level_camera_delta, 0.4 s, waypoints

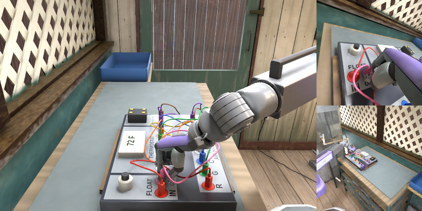R 14 402 491, -18 98 -13, -75 -5 66, 0, tips 15 44 120, 17 56 121, 7 32 70, -8 29 64, -17 31 57. Base. Camera 467, 0 40 92, 100 0 0

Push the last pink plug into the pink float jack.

R499502501500493500500t505532483i506469484m500500500r500499499l500500501 B500500500
